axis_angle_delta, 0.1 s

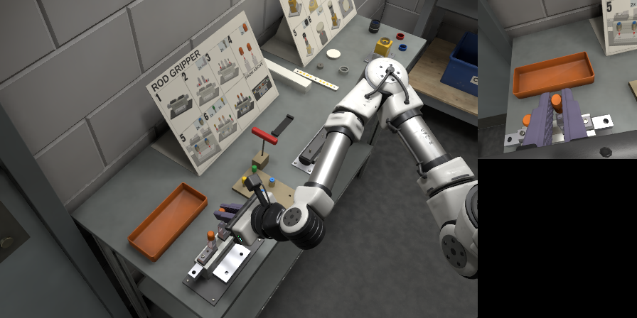R 610 315 1065, 77 28 -57, 33 -94 -1, 12. Base. Camera 199 556 1854, 51 -35 -78, -56 -83 0

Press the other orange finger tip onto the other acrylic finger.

position: -0.4 0.4 -1.4; rotation: 0.06 0.13 0.99 0.6; gripper: 0.0
base: 0.0 0.0 0.0
